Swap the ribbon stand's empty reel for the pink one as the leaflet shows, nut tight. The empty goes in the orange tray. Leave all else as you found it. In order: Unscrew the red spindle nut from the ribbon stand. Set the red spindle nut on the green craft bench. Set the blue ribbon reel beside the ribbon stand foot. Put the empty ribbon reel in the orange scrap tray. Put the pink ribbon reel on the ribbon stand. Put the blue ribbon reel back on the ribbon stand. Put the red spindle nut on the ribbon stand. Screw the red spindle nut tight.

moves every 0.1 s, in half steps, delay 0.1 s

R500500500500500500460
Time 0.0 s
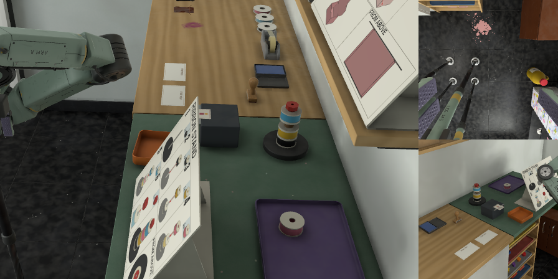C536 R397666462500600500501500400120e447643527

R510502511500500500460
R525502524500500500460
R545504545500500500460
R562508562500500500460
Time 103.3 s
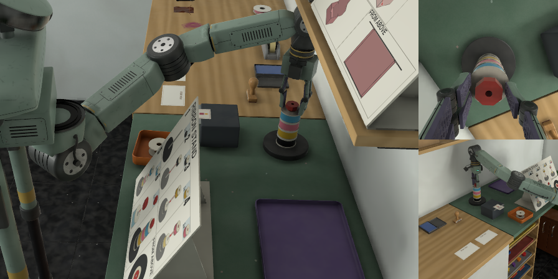C536 R566686555500600500406500534045e481654553

R500500500500412500460
R500500500500456500460
R500500500500490500460
hold
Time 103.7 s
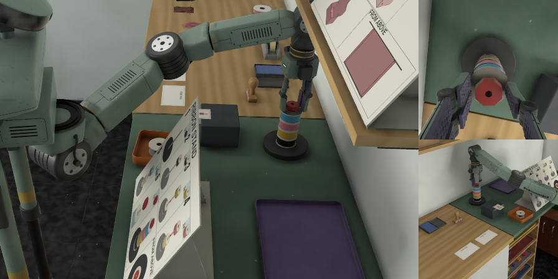C536 R566686555500600500404500472045e480653553

hold
hold
R500500500500500500460
R500500500500500500462
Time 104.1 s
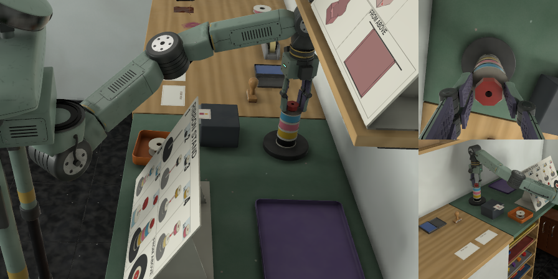C536 R566686555500600500404500473038e480653553

hold
hold
hold
hold
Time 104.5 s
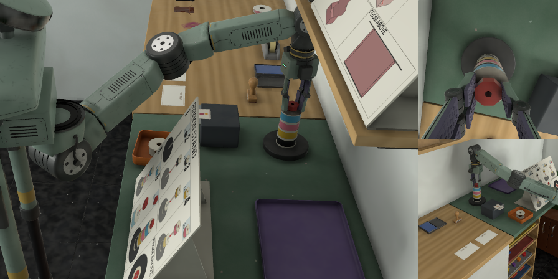C536 R566686555500600500404500472032e481653553

R500500500500526500500
R500500500500570500500
R500500500500602500500
R500500500500612500500
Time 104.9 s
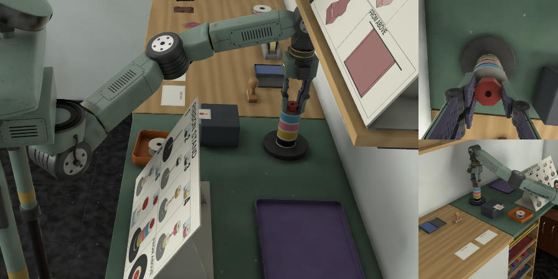C536 R566686555500600500400500496032e481653553

R500500500500612500500
R502500501500616500500
R502500501500616500500
R502500501500614500500
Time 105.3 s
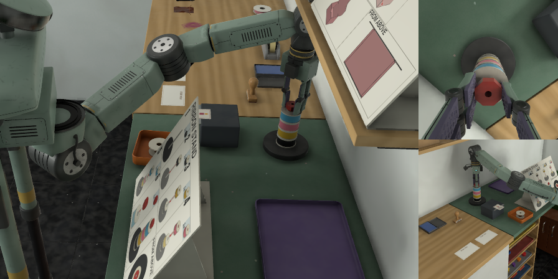C536 R566686555500600500431500573032e481655554

R502500501500614500500
R502500501500614500500
R502500501500614500500
R502500501500612500500
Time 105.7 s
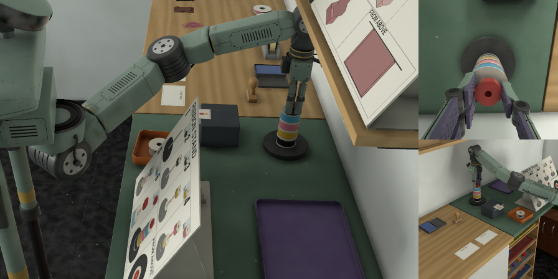C536 R566686555500600500511500599032e481656554

R502500501500612500500
R501500498500612500500
R501500498500614500500
R501500498500612500500
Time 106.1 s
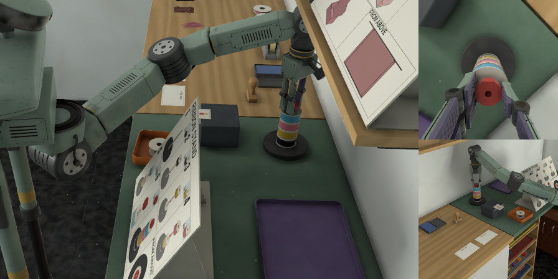C536 R566686555500600500582500557032e482657554

R500500500500616500500
R500500500500616500500
R500500500500612500500
R501500498500612500500
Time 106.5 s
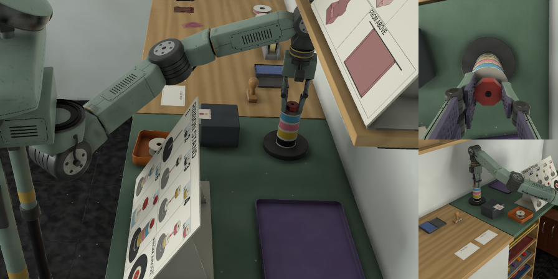C536 R566686556500600500597500475032e482658554

R501500498500616500500
R500500500500612500500
R500500500500586500500
R500500500500544500500
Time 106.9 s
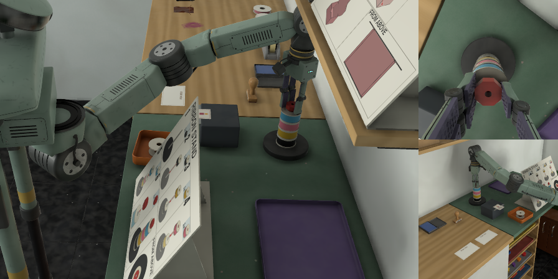C536 R566686555500600500546500411032e482659554

hold
hold
R500500500500500500513
hold
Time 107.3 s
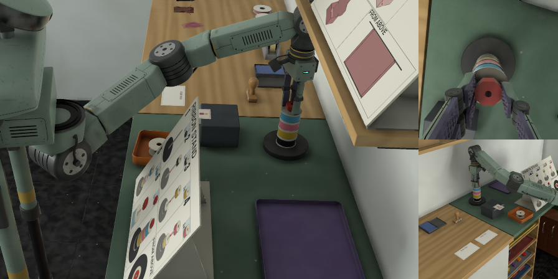C536 R566686555500600500528500404032e483659554

hold
hold
R500500500500492500500
R500500500500452500500
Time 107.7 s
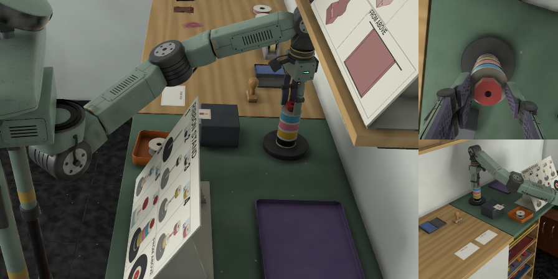C536 R566686555500600500527500404045e483659554

R500500500500410500500
R500500500500392500500
R500500500500386500500
R500500500500386500500
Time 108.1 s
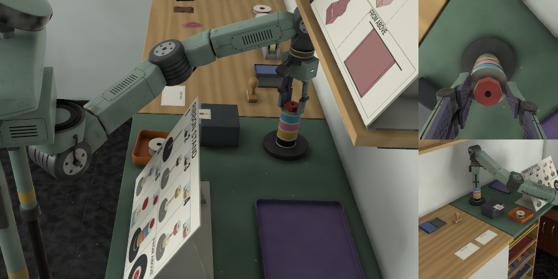C536 R566686555500600500575500433045e482658554

R500500500500388500500
R500500500500388500500
R500500500500388500500
R500500500500388500500
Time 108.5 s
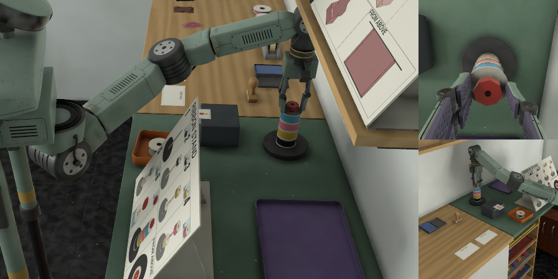C536 R566686555500600500599500513045e482657554

R500500500500388500500
R500500500500384500500
R500500500500386500500
R500500500500386500500
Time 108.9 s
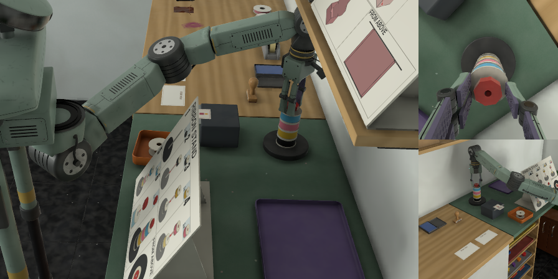C536 R566686555500600500555500583045e482656554

R500500500500388500500e497502501
R500500500500386500500
R500500500500384500500
R500498500500384500500
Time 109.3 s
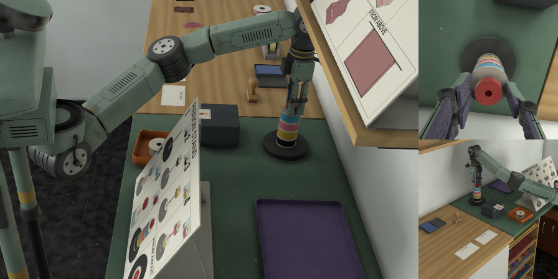C536 R566686555500600500474500597045e481656554

R500500500500386500500
R500500500500386500500
R500500500500388500500
R500500500500386500500
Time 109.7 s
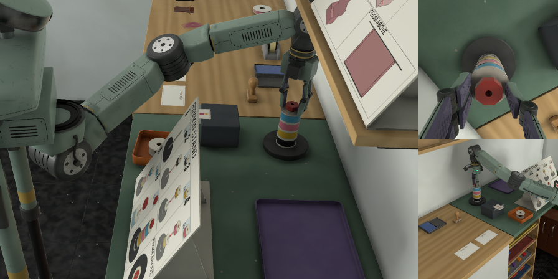C536 R566686555500600500410500543045e481654553

R500500500500394500460
R500500500500436500460
R500500500500478500460
R500500500500496500461
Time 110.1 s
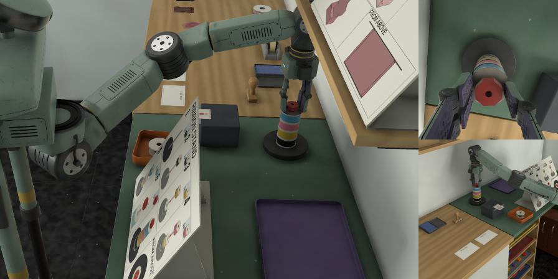C536 R566686555500600500403500474039e480653553

hold
hold
R500500500500510500500
R500500500500550500500
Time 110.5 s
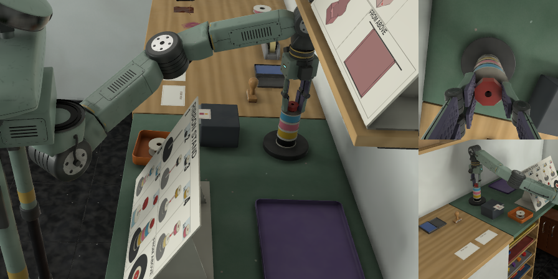C536 R566686555500600500404500472032e480653553

R500500500500592500500
R500500500500612500500
R500500500500616500500
R500500500500616500500
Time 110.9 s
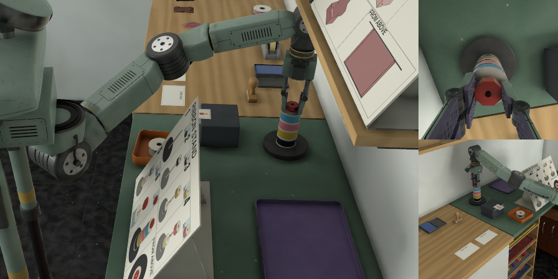C536 R566686555500600500404500529032e481654553

R500500500500616500500
R502500501500618500500
R502500501500616500500
R502500501500614500500
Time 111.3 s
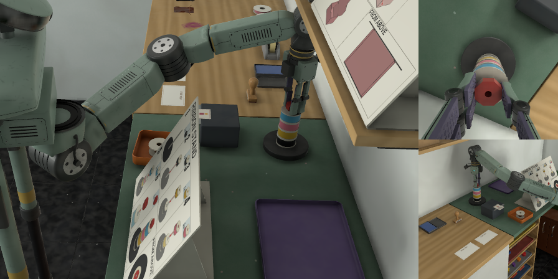C536 R566686555500600500462500592032e481655554

R502500501500616500500
R502500501500618500500
R500500500500618500500
R500500500500616500500
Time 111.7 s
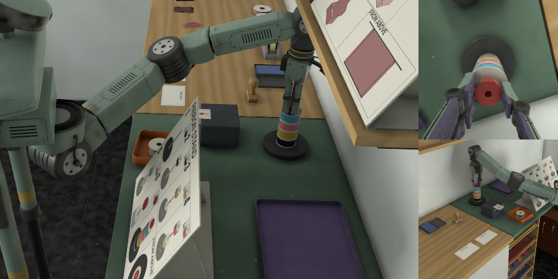C536 R566686555500600500546500589032e481657554

R500500500500618500500
R501500498500614500500
R501500498500614500500
R501500498500618500500
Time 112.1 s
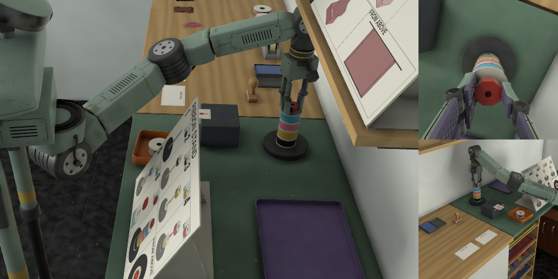C536 R566686556500600500597500523032e482658554

R500500500500612500500
R500500500500600500500
R500500500500588500500
R500500500500580500500
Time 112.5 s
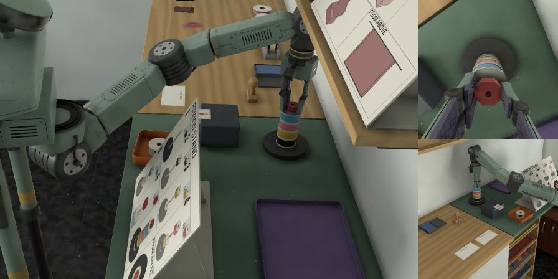C536 R566686556500600500583500444032e482658554

R500500500500574500500
R500500500500548500500
hold
hold
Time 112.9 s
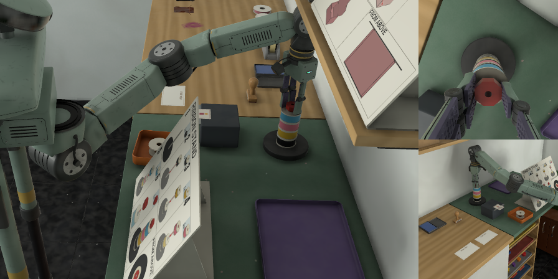C536 R566686555500600500548500412032e482659554

hold
R500500500500504500511
hold
hold
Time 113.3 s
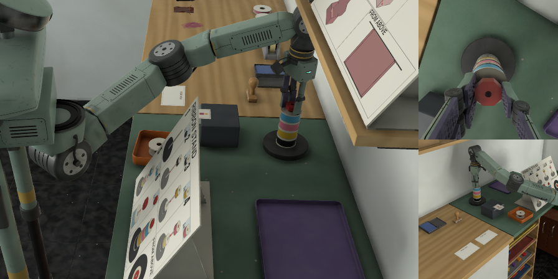C536 R566686556500600500546500411033e482659554

hold
hold
hold
R500490500
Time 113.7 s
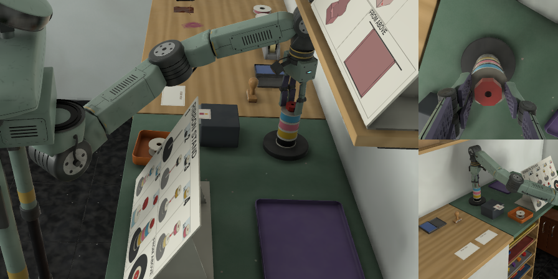C536 R566686555500600500545500411044e482659554

R500472500
R478462490500500500537
R440462473
R411472465
